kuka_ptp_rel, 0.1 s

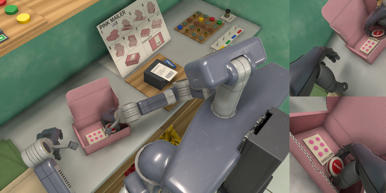R joints 1 49 -73 90 12 -91 71, 465 75 21, 1 0 -100, 100 5 1, 50, tips 14 14 124, 23 79 125, 6 79 125, -10 42 56, -22 41 51. L joints 75 61 -60 98 81 -82 -26, 479 320 153, 7 -6 -100, -79 61 -9, 68, tips 15 -5 124, 24 -88 125, 6 -88 125, -10 -40 66, -21 -40 59. Torso joints 549. Base. Camera -130 490 1117, 43 -46 -78, -74 -68 -1

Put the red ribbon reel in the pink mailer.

R: PTP_REL {A1 0.03, A2 -0.02, A3 -0.03, A4 0.09, A5 -0.04, A6 -0.05, A7 0.03}
R: GRIP(52.8)
R: SET_thumb({thumb_x 0.1, thumb_y -1.3, thumb_z 0.0})
R: SET_index({index_x -0.1, index_y 1.3, index_z -0.1})
R: SET_middle({middle_x 0.0, middle_y 1.2, middle_z 0.1})
L: PTP_REL {A1 0.06, A2 -0.01, A3 0.01, A4 0.10, A5 0.00, A6 -0.02, A7 0.03}
L: GRIP(67.6)
